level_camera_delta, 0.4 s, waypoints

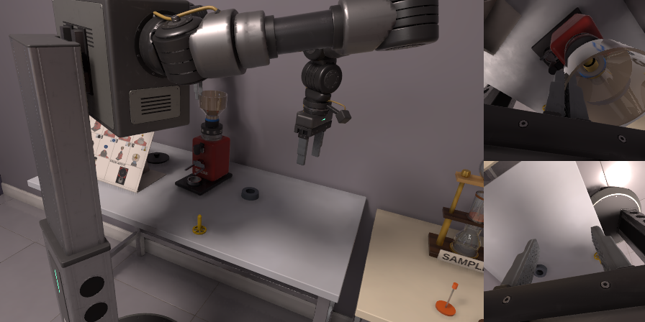R 200 355 829, 0 100 0, -64 0 -77, 67. L -147 342 1323, 6 100 1, 99 -6 9, 3. Base. Camera 703, 3 42 91, 100 -6 0

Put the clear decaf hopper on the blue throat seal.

R500500500 L500500500500500500516 B500500500
